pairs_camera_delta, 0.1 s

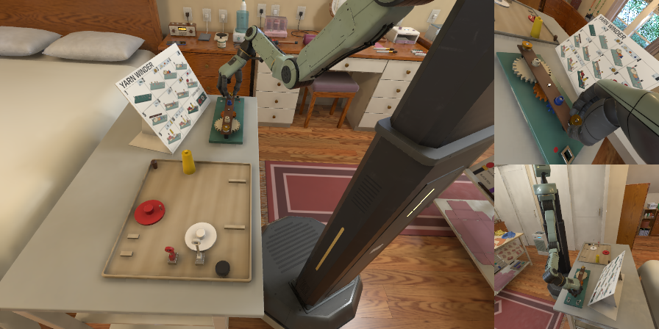R -78 -343 1126, -5 71 70, -89 28 -35, 20, tips 19 37 148, 31 74 150, 8 78 150, -13 48 79. Base. Camera 630, 5 -71 -70

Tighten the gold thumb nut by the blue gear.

position x=-1 y=+0 z=-1 rotation rx=-0.7 ry=+13.0 rz=+13.2 grip=-17 thumb thumb_x=+4 thumb_y=+29 thumb_z=-11 index index_x=-2 index_y=-15 index_z=-6 middle middle_x=+0 middle_y=-16 middle_z=-7 ring ring_x=+0 ring_y=+0 ring_z=-4 | base forward=+0 left=+0 turn_left=+0.0
